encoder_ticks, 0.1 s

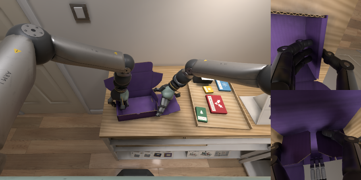R joints 79 34 -113 74 -43 32 -53, 542 -116 830, -18 57 -80, -98 -20 8, 126, tips 0 -89 136, 23 23 145, 0 85 139, -23 92 135. L joints 94 9 -123 86 -68 6 85, 512 99 856, -4 18 -98, -15 97 19, 14, tips 0 16 143, 23 -15 145, 0 -15 145, -23 -15 145. Torso joints 787. Base. Head 0 53. Camera 127 -1 1506, 60 0 -80, 0 -100 0
2950,2433,767,2892,1554,2409,1440,126,0,-89,136,23,23,145,0,85,139,-23,92,135,3116,2145,644,3024,1272,2114,3020,14,0,16,143,23,-15,145,0,-15,145,-23,-15,145,787,0,0,2048,2048,2648

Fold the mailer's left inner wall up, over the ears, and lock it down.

2934,2430,764,2883,1572,2401,1427,126,0,-87,138,23,14,147,0,85,140,-23,89,137,3120,2221,651,3081,1342,2092,3001,0,0,-3,134,23,-3,141,0,-4,142,-23,-5,142,789,0,0,2048,2050,2648
